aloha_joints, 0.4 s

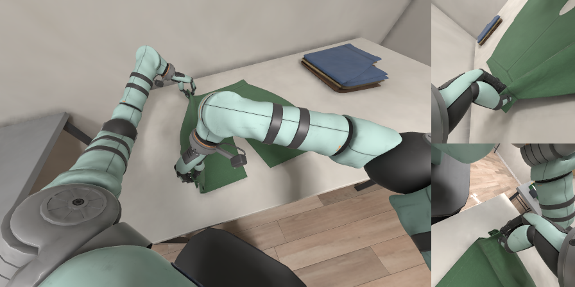R joints 99 8 -66 92 126 -80 -15, 285 197 88, 0 0 -100, -74 67 0, 0, tips 12 41 100, 18 52 105, 2 50 105. L joints 53 56 2 62 107 -104 -15, 620 449 50, 0 0 -100, -74 67 0, 1, tips 15 -35 103, 18 -49 105, 6 -48 105. Torso joints 149. Base. Head 28 42. Camera 197 42 448, 46 35 -82, 45 -88 -12
[0.924, 0.976, 0.041, 1.085, 1.864, -1.817, -0.263, 0.01, 0.015, -0.035, 0.103, 0.018, -0.049, 0.105, 0.006, -0.048, 0.105, 1.734, 0.137, -1.158, 1.611, 2.204, -1.403, -0.255, 0.00, 0.012, 0.041, 0.100, 0.018, 0.052, 0.105, 0.002, 0.050, 0.105, 0.149, 0.000, 0.000, 0.000, 0.489, 0.733]

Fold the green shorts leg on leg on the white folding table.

[1.005, 0.968, 0.007, 1.040, 1.864, -1.843, -0.242, 0.00, 0.019, -0.069, 0.080, 0.016, -0.022, 0.090, 0.004, -0.035, 0.098, 1.781, 0.231, -1.098, 1.625, 2.334, -1.485, -0.261, 0.00, 0.018, 0.067, 0.082, 0.017, 0.025, 0.091, 0.004, 0.037, 0.098, 0.149, 0.000, 0.000, 0.000, 0.488, 0.734]
